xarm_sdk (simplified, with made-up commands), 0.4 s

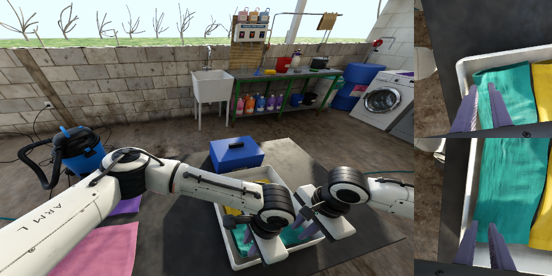R 335 -306 48, 0 1 -100, 97 23 0, 21. L 293 -132 47, 0 0 -100, 97 23 0, 20. Base. Head 0 37. Camera 157 0 571, 80 0 -61, 0 -100 0
right.set_servo_cartesian([335.0, -306.3, 47.5, -179.9, -0.3, 103.1])
right.set_gripper_position(137)
left.set_servo_cartesian([292.8, -131.7, 47.1, -179.9, -0.2, 103.0])
left.set_gripper_position(136)
base.move(0.0, 0.0, 0.0)
head.move(-0.1, 37.2)

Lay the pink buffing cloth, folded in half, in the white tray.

right.set_servo_cartesian([333.5, -305.9, 84.8, -179.9, 0.1, 103.7])
right.set_gripper_position(177)
left.set_servo_cartesian([290.8, -130.8, 84.2, -179.9, -0.2, 103.5])
left.set_gripper_position(176)
base.move(0.0, 0.1, 0.0)
